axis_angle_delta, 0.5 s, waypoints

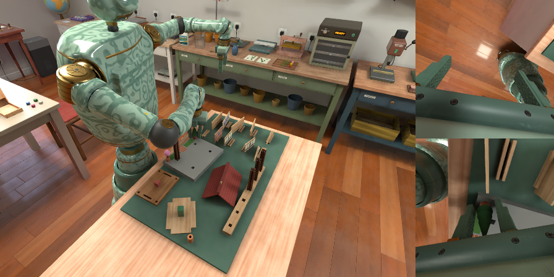R 353 12 46, -1 -1 -100, 99 17 -1, 35. L 378 481 193, 0 0 -100, 0 -100 0, 110. Base. Camera 619 -767 710, -19 74 -64, 97 26 1

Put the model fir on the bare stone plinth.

right position: -0.2 -0.1 2.0; rotation: 0.75 -0.50 0.44 0.7
left position: 0.0 -0.1 0.0; rotation: -0.23 0.97 0.01 0.2
base: 0.0 0.0 0.0
